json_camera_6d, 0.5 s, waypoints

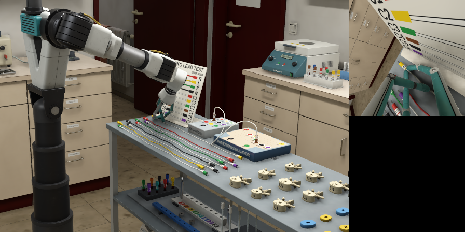R -88 6 2626, -35 60 72, 42 79 -45, 32, tips 0 53 154, 8 1 198, -7 1 198. Base. Camera 763, 2 -96 -28
{"arm": {"position": [-0.088, 0.006, 2.626], "rotation": [0.836, -0.144, 0.530, 0.422, 0.786, -0.452], "gripper": 0.032, "thumb": [0.000, 0.053, 0.154], "index": [0.008, 0.001, 0.198], "middle": [-0.007, 0.001, 0.198]}, "base": [0.000, 0.000, 0.000]}

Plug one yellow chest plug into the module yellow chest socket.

{"arm": {"position": [-0.088, 0.006, 2.625], "rotation": [0.836, -0.144, 0.530, 0.423, 0.785, -0.453], "gripper": 0.017, "thumb": [0.000, 0.053, 0.154], "index": [-0.003, 0.002, 0.195], "middle": [0.002, 0.003, 0.196]}, "base": [0.000, 0.000, 0.000]}
